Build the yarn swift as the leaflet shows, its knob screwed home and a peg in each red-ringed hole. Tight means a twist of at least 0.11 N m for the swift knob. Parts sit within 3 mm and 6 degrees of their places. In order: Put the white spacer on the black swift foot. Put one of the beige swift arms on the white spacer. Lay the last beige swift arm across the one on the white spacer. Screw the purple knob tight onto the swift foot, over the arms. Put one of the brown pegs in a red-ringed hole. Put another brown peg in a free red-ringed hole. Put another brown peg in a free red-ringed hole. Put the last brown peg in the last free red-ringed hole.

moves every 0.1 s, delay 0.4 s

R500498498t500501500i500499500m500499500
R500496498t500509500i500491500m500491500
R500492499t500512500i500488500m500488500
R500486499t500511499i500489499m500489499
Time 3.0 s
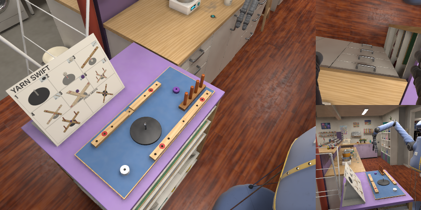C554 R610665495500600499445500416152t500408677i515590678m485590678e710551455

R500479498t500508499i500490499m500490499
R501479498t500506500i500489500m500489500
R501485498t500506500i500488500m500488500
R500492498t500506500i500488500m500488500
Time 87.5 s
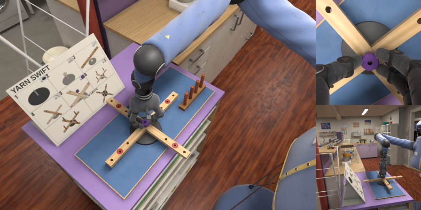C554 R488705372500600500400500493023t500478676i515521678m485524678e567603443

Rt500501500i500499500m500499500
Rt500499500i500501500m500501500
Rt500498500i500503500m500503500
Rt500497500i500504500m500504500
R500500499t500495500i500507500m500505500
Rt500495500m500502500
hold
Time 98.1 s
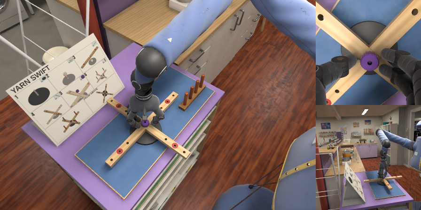C554 R487705373500600500400500501038t500469676i515530678m485530678e569588437

R523487517500462500500t500507498i500494499m500495499
R522493516500462499500t500497501i500502501m500500501e522486511
R520496515501462499500m500501501e520486508
R519496514501462500500e519488509
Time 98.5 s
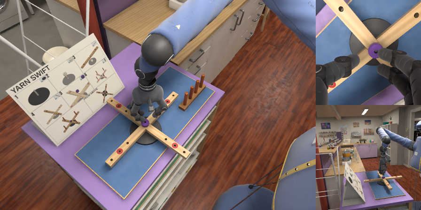C554 R492696376500600500402500483028t500475676i515525678m485526678e577580440

R519497513500462500500e519489509
R520498514500462500500e519489508
R520498514500461500500
R519498514501462499500
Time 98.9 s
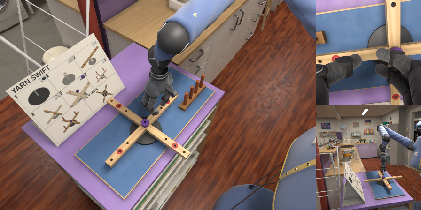C554 R502692384500600500428500431026t500476676i515523678m485524678e587572445

R519499514501462499500e518491506
R520499513500462500500e520490507
R522499515500462500500e522491508
R523498516501462500500e522492508
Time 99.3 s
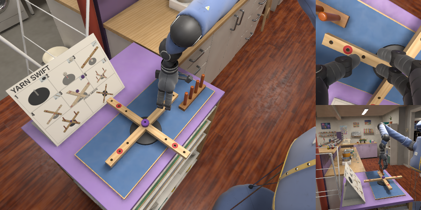C554 R511691391499600500480500402028t500474676i515524678m485525678e597567449

R523499517501465500500e523494510
R522498516500470500500e523494510
R518499513500479500500
R512498508501487500500
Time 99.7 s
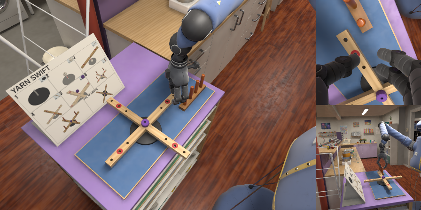C554 R520691398500600500538500407028t500474676i515524678m485525678e606562452

R506499503501494499500
hold
hold
R500499499500500500500
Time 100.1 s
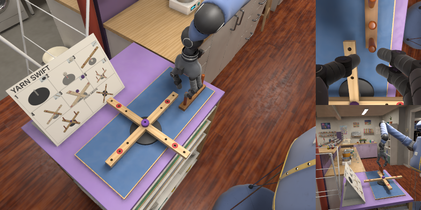C554 R529691405499600500575500433028t500474676i515524678m485525678e617559456

hold
hold
R501501498
R501505499
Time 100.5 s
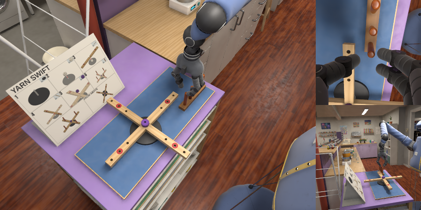C554 R531691406500600500578500438028t500474676i515524678m485525678e617558456

R501511500
R501516500
R500518499
R500516499e493509503
